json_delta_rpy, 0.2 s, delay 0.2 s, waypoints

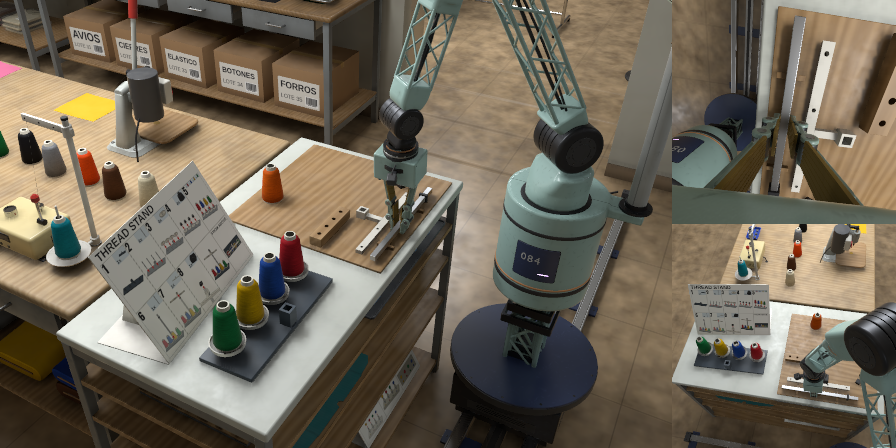R 331 -351 37, -9 0 -100, -1 -100 0, 15. Camera 1784 256 1155, -71 -40 -58, -48 88 0

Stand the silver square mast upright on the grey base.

{"arm": {"position": {"x": 11.5, "y": -2.2, "z": 37.3}, "rotation": {"roll": 0.0, "pitch": -0.1, "yaw": 0.0}, "grip": 0.00}}
